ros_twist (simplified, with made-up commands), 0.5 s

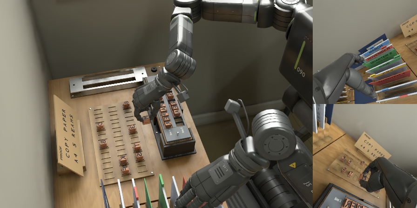R 537 -162 141, 1 0 -100, 99 -15 1, 6, tips 15 32 124, 16 62 125, 7 45 63, -10 42 56, -22 42 51. L 551 230 325, -1 0 -100, -100 0 1, 96, tips 15 12 123, 21 -106 124, 4 -106 125, -13 -107 122, -28 -104 102. Base. Camera 777 508 1015, -25 -61 -75, -93 37 1

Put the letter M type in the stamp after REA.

right_twist: {linear: {x: -0.196, y: -0.010, z: -0.024}, angular: {x: 0.00, y: 0.01, z: -0.01}}
right_gripper: {position: 0.000}
right_thumb: {thumb_x: 0.000, thumb_y: 0.000, thumb_z: 0.000}
right_index: {index_x: 0.000, index_y: 0.000, index_z: 0.000}
right_middle: {middle_x: 0.000, middle_y: 0.000, middle_z: 0.000}
right_ring: {ring_x: 0.000, ring_y: 0.000, ring_z: 0.000}
right_little: {little_x: 0.000, little_y: 0.000, little_z: 0.000}
left_twist: {linear: {x: 0.000, y: -0.001, z: 0.000}, angular: {x: 0.00, y: 0.00, z: 0.00}}
left_gripper: {position: 0.096}
left_thumb: {thumb_x: 0.000, thumb_y: 0.000, thumb_z: 0.000}
left_index: {index_x: 0.000, index_y: 0.000, index_z: 0.000}
left_middle: {middle_x: 0.000, middle_y: 0.000, middle_z: 0.000}
left_ring: {ring_x: 0.000, ring_y: 0.000, ring_z: 0.000}
left_little: {little_x: 0.000, little_y: 0.000, little_z: 0.000}
cmd_vel: {linear: {x: 0.000, y: 0.000}, angular: {z: 0.000}}
